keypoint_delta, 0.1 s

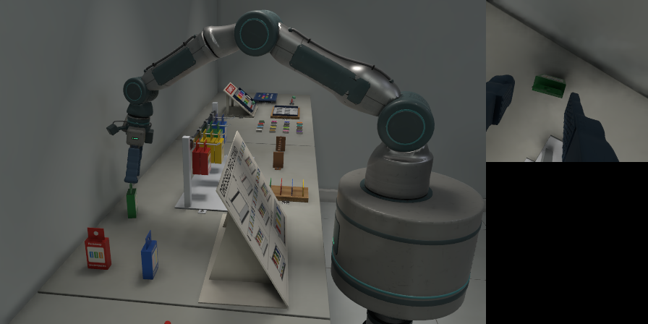R -318 486 1231, -15 99 -1, -11 0 99, 63. Base. Camera 611, 0 34 94, 100 -1 0

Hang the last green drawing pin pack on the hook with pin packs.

R500524501499499499499499499 B500500500
